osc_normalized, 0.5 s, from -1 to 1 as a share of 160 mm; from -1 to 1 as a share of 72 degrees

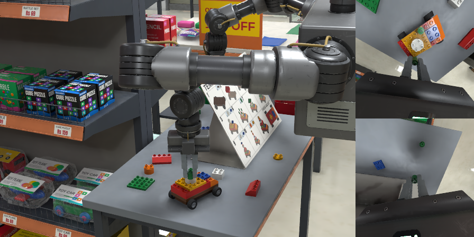R 520 -501 100, 0 0 -100, 28 -96 0, 14. L 410 150 104, 0 0 -100, -96 -28 0, 14. Base. Camera -15 1354 788, 33 -87 -38, -94 -34 -4

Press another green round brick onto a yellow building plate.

[0.000, 0.000, 0.000, 0.000, 0.000, 0.000, 0.99, 0.004, -0.007, -0.085, 0.000, 0.000, 0.000, 0.99, 0.000, 0.000, 0.000]
